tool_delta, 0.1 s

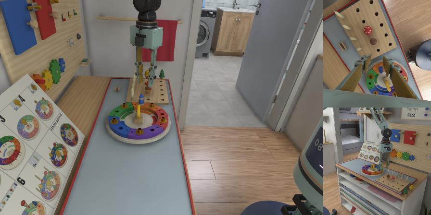R -51 419 928, 0 100 -1, 85 -1 -53, 48. Base. Camera 557, 3 52 85, 100 -6 0

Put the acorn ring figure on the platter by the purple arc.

R544482504501501500500 B500500500
